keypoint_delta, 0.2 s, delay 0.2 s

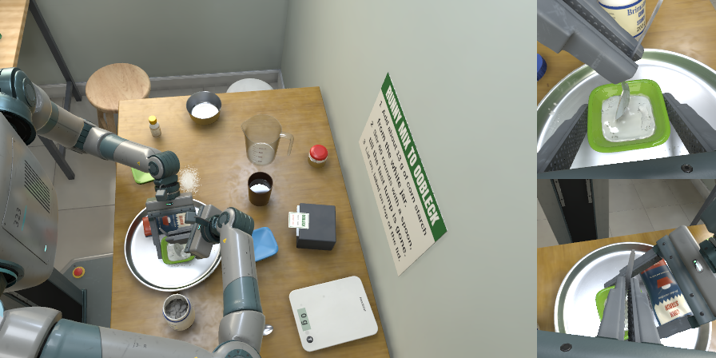R -201 1109 444, -68 72 16, 23 0 97, 5. L -196 1207 443, 15 69 -71, -98 0 -20, 95. Base. Camera 1237, 5 87 50, 100 -6 0

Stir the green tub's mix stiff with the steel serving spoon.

R485500519500500504498500494 L500501500504499501495499499 B500500500
